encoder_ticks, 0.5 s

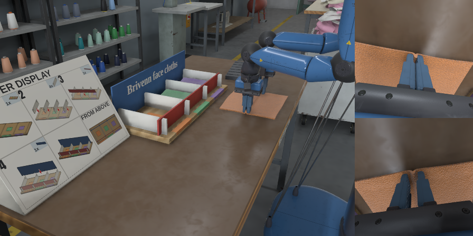R joints -19 -8 101 4 -92 -71, 370 -103 16, 0 7 -100, -100 0 0, 16. L joints -16 -9 102 4 -92 -73, 369 116 16, 0 -7 -100, 100 1 0, 5. Torso joints 757. Base. Camera 94 1237 527, 41 -80 -44, -89 -46 -1
1836,1957,3201,2090,1002,1237,16,1865,1949,3209,2094,1002,1214,5,757,0,0,2048

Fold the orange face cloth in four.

1835,1960,3195,2087,1001,1239,5,1866,1947,3206,2093,1007,1212,0,757,0,0,2048
